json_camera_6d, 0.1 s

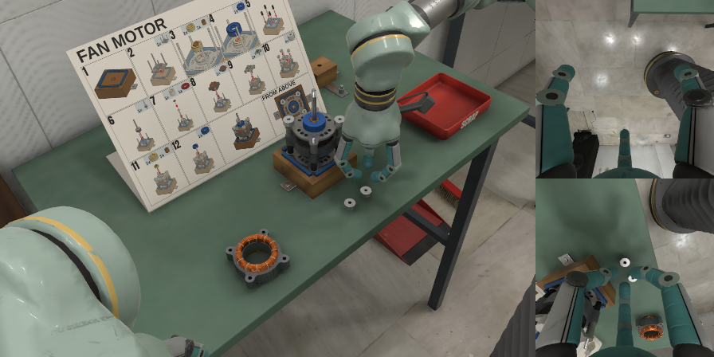R 167 -14 842, 7 69 73, -23 72 -66, 19, tips 0 -19 146, 15 9 145, -15 9 145. L -93 222 414, 8 69 72, 35 -70 63, 142, tips 0 82 147, 71 -41 147, -71 -41 147. Base. Camera 676, -7 -69 -72
{"right": {"position": [0.167, -0.014, 0.842], "rotation": [0.971, 0.120, -0.208, -0.230, 0.719, -0.656], "gripper": 0.019, "thumb": [0.000, -0.019, 0.146], "index": [0.015, 0.009, 0.145], "middle": [-0.015, 0.009, 0.145]}, "left": {"position": [-0.093, 0.222, 0.414], "rotation": [-0.933, -0.205, 0.294, 0.350, -0.696, 0.627], "gripper": 0.142, "thumb": [0.000, 0.082, 0.147], "index": [0.071, -0.041, 0.147], "middle": [-0.071, -0.041, 0.147]}, "base": [0.000, 0.000, 0.000]}

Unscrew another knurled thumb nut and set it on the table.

{"right": {"position": [0.154, -0.067, 0.808], "rotation": [0.994, 0.011, -0.113, -0.086, 0.726, -0.682], "gripper": 0.024, "thumb": [0.000, -0.020, 0.147], "index": [0.017, 0.010, 0.146], "middle": [-0.017, 0.010, 0.146]}, "left": {"position": [-0.093, 0.222, 0.413], "rotation": [-0.934, -0.206, 0.293, 0.350, -0.696, 0.626], "gripper": 0.142, "thumb": [0.000, 0.082, 0.147], "index": [0.071, -0.041, 0.147], "middle": [-0.071, -0.041, 0.147]}, "base": [0.000, 0.000, 0.000]}
